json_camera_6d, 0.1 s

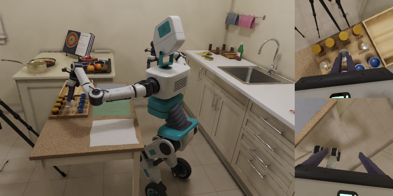R 53 -229 1859, -4 90 44, 63 -31 71, 128. L -556 6 1455, -35 83 44, 12 -43 90, 17. Base. Camera 744, 4 -90 -44
{"right": {"position": [0.053, -0.229, 1.859], "rotation": [-0.773, -0.308, 0.555, 0.633, -0.313, 0.708], "gripper": 0.128}, "left": {"position": [-0.556, 0.006, 1.455], "rotation": [-0.929, -0.368, -0.049, 0.122, -0.427, 0.896], "gripper": 0.017}, "base": [0.000, 0.000, 0.000]}

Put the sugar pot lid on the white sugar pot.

{"right": {"position": [0.053, -0.229, 1.859], "rotation": [-0.773, -0.308, 0.555, 0.633, -0.313, 0.708], "gripper": 0.128}, "left": {"position": [-0.556, 0.007, 1.456], "rotation": [-0.930, -0.366, -0.047, 0.122, -0.426, 0.896], "gripper": 0.034}, "base": [0.000, 0.000, 0.000]}
